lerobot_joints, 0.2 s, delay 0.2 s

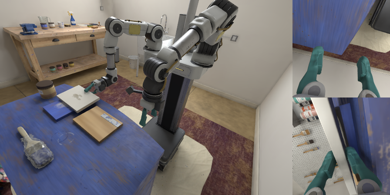R joints 23 76 -1 104 -23 -82 91, 531 -299 889, 99 1 -15, -15 0 -99, 15. L joints 18 52 30 80 -30 53 -71, 563 160 999, 5 0 -100, -100 0 -5, 60. Torso joints 740. Camera 892 350 1357, -69 -44 -57, -59 80 9
{"right_j1.pos": 22.6, "right_j2.pos": 76.1, "right_j3.pos": -1.0, "right_j4.pos": 104.1, "right_j5.pos": -23.3, "right_j6.pos": -82.3, "right_j7.pos": 90.8, "right_grip.pos": 21, "left_j1.pos": 17.7, "left_j2.pos": 51.8, "left_j3.pos": 29.9, "left_j4.pos": 79.8, "left_j5.pos": -29.7, "left_j6.pos": 53.2, "left_j7.pos": -70.6, "left_grip.pos": 83, "t1.pos": 740.3}

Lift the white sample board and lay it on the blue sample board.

{"right_j1.pos": 22.7, "right_j2.pos": 77.1, "right_j3.pos": -0.9, "right_j4.pos": 103.2, "right_j5.pos": -23.3, "right_j6.pos": -82.9, "right_j7.pos": 90.8, "right_grip.pos": 40, "left_j1.pos": 17.6, "left_j2.pos": 51.9, "left_j3.pos": 29.9, "left_j4.pos": 79.8, "left_j5.pos": -29.8, "left_j6.pos": 53.1, "left_j7.pos": -70.6, "left_grip.pos": 83, "t1.pos": 741.2}
